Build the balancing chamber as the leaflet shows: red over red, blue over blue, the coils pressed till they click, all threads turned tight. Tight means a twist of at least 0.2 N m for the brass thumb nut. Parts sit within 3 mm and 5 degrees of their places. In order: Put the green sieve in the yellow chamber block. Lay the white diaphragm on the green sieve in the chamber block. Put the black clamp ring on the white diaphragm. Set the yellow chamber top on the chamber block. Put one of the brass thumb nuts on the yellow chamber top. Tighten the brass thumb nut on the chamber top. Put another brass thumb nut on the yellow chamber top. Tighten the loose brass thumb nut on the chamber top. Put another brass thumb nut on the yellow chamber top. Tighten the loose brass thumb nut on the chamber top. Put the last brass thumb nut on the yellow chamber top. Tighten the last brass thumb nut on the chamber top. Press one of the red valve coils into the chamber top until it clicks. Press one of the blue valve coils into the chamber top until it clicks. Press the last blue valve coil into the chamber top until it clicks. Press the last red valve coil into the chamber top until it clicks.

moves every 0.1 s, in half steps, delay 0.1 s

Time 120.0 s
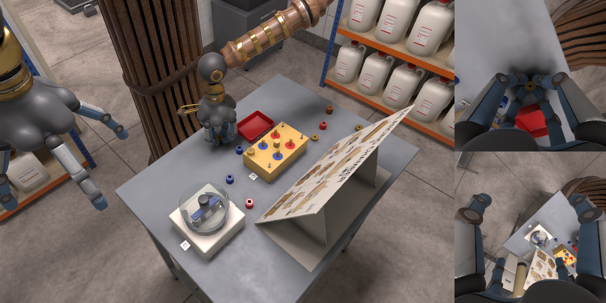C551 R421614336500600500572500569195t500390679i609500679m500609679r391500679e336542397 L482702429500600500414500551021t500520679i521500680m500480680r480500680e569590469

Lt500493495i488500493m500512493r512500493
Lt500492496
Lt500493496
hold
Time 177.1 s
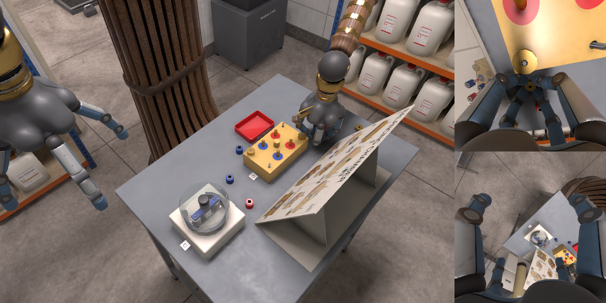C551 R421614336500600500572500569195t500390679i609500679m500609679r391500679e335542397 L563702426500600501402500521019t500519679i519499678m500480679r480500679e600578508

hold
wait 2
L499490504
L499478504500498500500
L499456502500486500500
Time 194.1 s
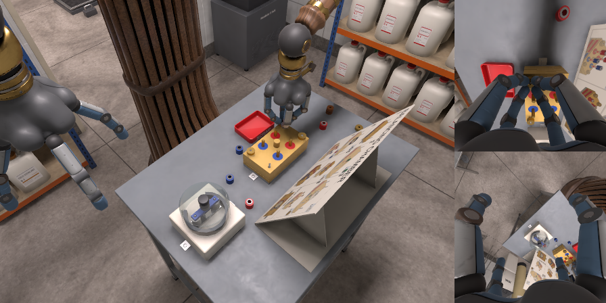C551 R420614336500600500572500569195t500390679i609500679m500609679r391500679e336542397 L535683428500600500600500490012t500516679i516500679m500485679r484501679e594561498

L501514502498594499500m500498501
L501512502498594499500
L501512502500594500500
L501512502500596500500r501498500
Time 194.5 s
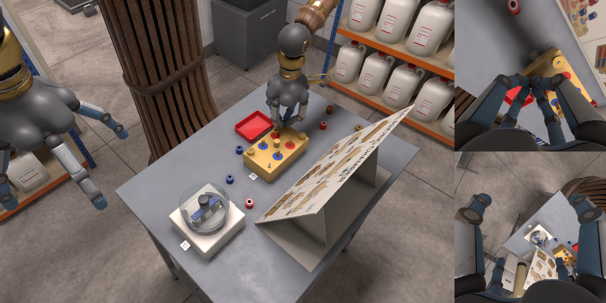C551 R420614336500600500572500569195t500390679i609500679m500609679r391500679e336542396 L535683428500600500576500435012t500516679i516499679m499485678r484501679e594561498

L501512502498596499500m501498501
L501512502498594499500i501501501m501498501
L501512504500594500500
L501512504499594502500i501502501m501498501
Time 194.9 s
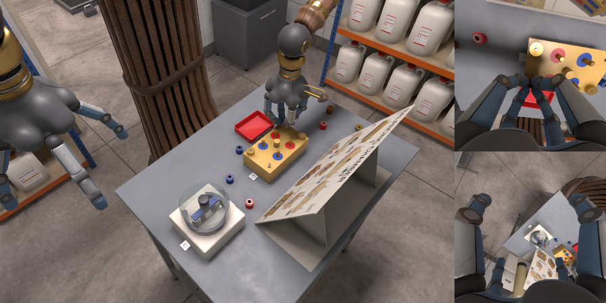C551 R420614336500600500572500569195t500390679i609500679m500609679r391500679e336542396 L535683428500600500514500401012t500516679i516499679m499484678r484500679e593560497

L501512502499594502500
L501512504500596500500m502498501
L501512504498596499500m502498502
L501512504499594502500i502503502
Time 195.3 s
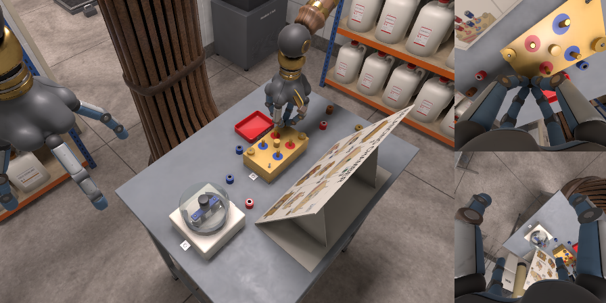C551 R421614336500600500572500569195t500390679i609500679m500609679r391500679e336542396 L535683428500600501446501416013t500516679i516499678m499484678r483500679e593560497

L501512502500594500500e496502493
L501514502500594500500e494504490
L499514504499594502500m502497502e496508493
L499514504499596502500m503497502
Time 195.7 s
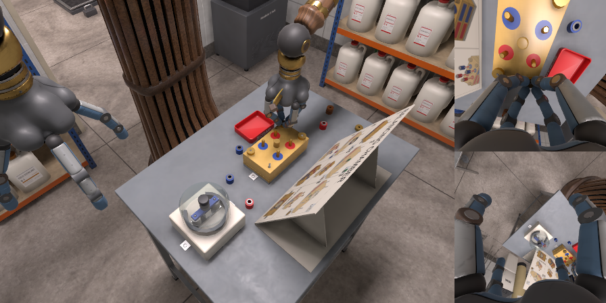C551 R420614336500600500572500569195t500390679i609500679m500609679r391500679e336542396 L536683428501600500402501481012t500516679i515500679m499485679r483500679e592558496

L499514504500596500500
L499514504500594500500i503502502
L499514504502594501500t500500501m503496502
L501514504502594501500
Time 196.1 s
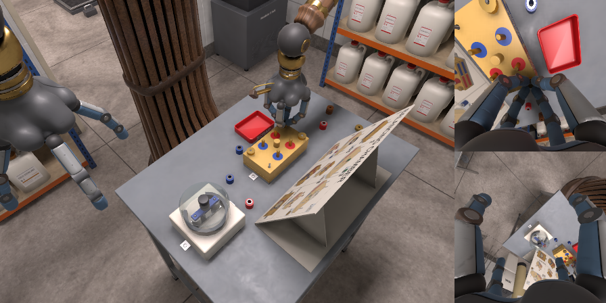C551 R421614336500600500572500569195t500390679i609500679m500609679r391500679e336542396 L536683428501600499413501550012t500516679i515500679m499485679r483500679e592557496

L501514504502596501500i504502502
L501514504500596500500
L501514504500594500500t500501500m503495502
L501512504502594501500m501497501r502498500
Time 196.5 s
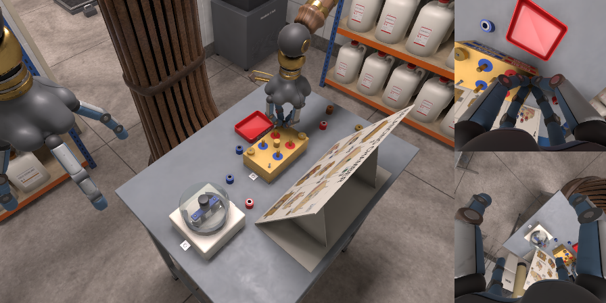C551 R420614336500600500572500569195t500390679i609500679m500609679r391500679e336542396 L535683428500600499467501595014t500516679i515500679m502482680r483500679e592557496

L501512504502594501500m498501499
L501508504500594500500i504502502m498503499
L501506504500590500500m498503498r502498499
L499504504500560500500t500500499i504501501m499502499
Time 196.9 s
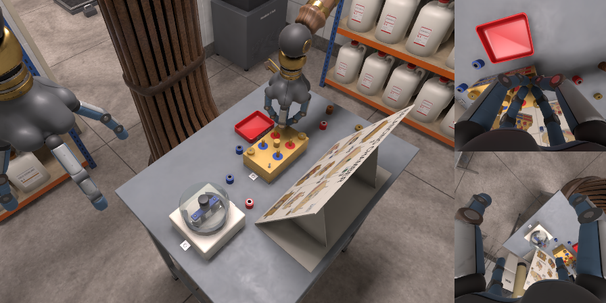C551 R421614336500600500572500569195t500390679i609500679m500609679r391500679e336542396 L536683428500600500536500593015t500517679i516500679m501482680r484500679e592557496

hold
hold
Li503501502r500499500
L498502506500498500500r499500500
L499498504500466500500
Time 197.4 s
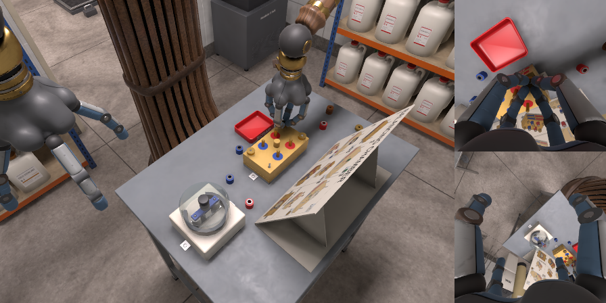C551 R421614336500600500572500569195t500390679i609500679m500609679r391500679e336542397 L536684428500600500552500586013t500517678i518501679m500484679r485499678e592557496

L499492504500430500500t500500501i499500500
L501488504500412500500i497499499
L501492504500408500500r499501501e497492497
L499496502500408500500
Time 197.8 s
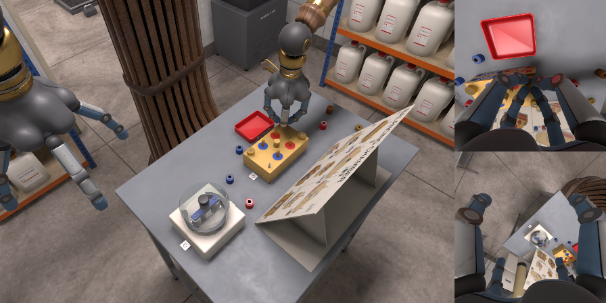C551 R421614336500600500572500569195t500390679i609500679m500609679r391500679e336542397 L535683428500600500518500598014t500517679i519501680m500483679r484499678e592557497

L499498502500408500500
L499500502500408500500
L499500504500408500500
L499500504500408500500
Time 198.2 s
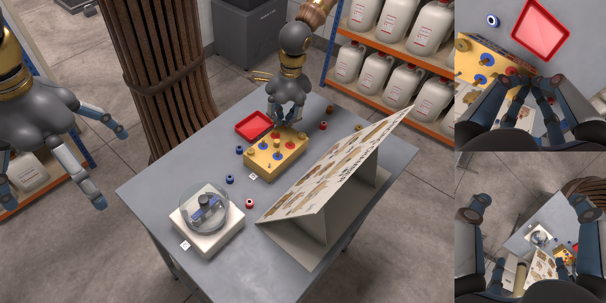C551 R421614336500600500572500569195t500390679i609500679m500609679r391500679e336542397 L536682428500600500442500581013t500517679i517500680m500484679r483500679e592555496

L499500504500408500500
L499498502500408500500
L501498502500408500500
L501498504498408499500
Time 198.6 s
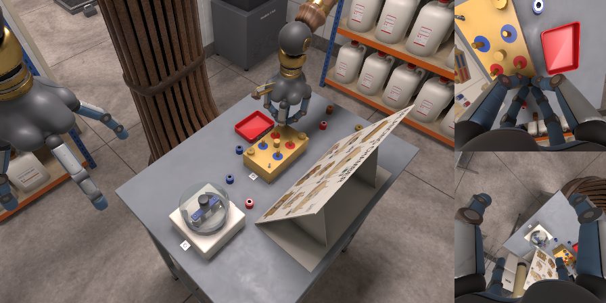C551 R421614336500600500572500569195t500390679i609500679m500609679r391500679e336542397 L535682428500600500403500523013t500517679i517500680m500484679r483500679e592556496

L499500504498408499500
L499500502500408500500
L499500502500408500500e497498495
L499498504500408500500
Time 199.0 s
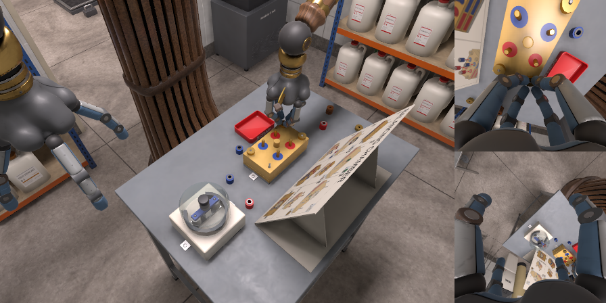C551 R421614336500600500572500569195t500390679i609500679m500609679r391500679e336542397 L536682428500600500408500462013t500517679i517500680m500484679r483500679e592556497

L499498504500408500500
L499500504500408500500
L499500502500408500500
L501498502500408500500
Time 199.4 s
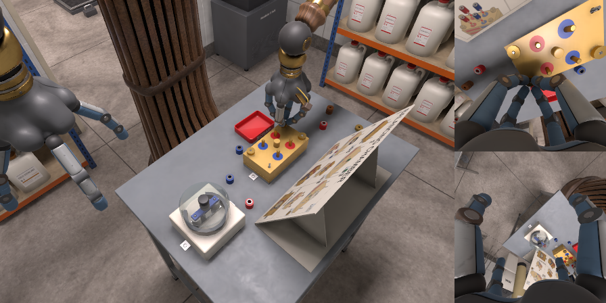C551 R421614336500600500572500569195t500390679i609500679m500609679r391500679e335542397 L536682428500600500456500410013t500517679i517500680m500484679r483500679e592555496

L499498502500408500500
L499498504500410500500e494496492
L499498504500410500500
L499498502500408500500
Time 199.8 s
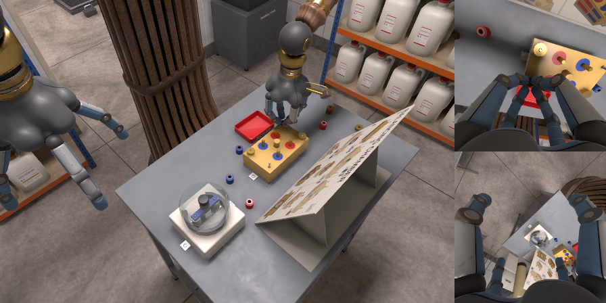C551 R421614336500600500572500569195t500390679i609500679m500609679r391500679e335542397 L536682428500600500533500406013t500517679i517500680m500484679r483500679e592555496

L501500502501408498500
L501500502501408498500
L499502502500408500500
L499506504498408499500
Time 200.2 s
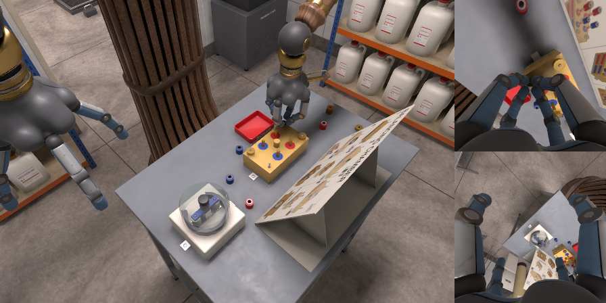C551 R421614336500600500572500569195t500390679i609500679m500609679r391500679e335542397 L536682428500600500582500443013t500517679i517500680m500484679r483500679e591554495

L499510504498412499500
L499506502500444500500
L499502502500480500500
Li499499499
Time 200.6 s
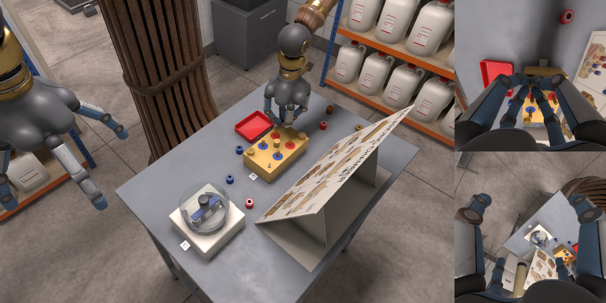C551 R421614336500600500572500569195t500390679i609500679m500609679r391500679e335542397 L536684428500600500600500508013t500517679i517501680m500484679r484500679e591555495

Lt500500499
L501502504500506500500r500501499
L501504504500536500500
L501508502500574500500t500499500i498499499
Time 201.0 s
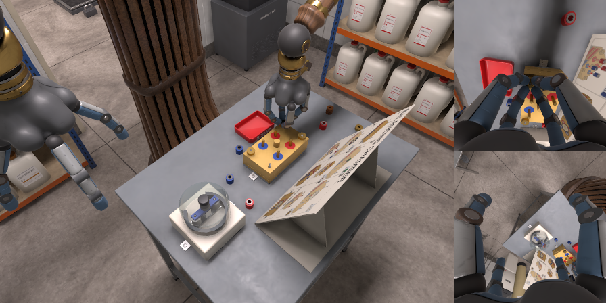C551 R421614336500600500572500569195t500390679i609500679m500609679r391500679e336542397 L536684428500600500600500509013t500517679i517501679m500484679r484500679e591555495

L501510502500592500500
L501510502500594500500t500499499i496500498m501502499r502499499
L501510502500594500500t500496498i492500497m501507497r507499497
L501510502500594500500
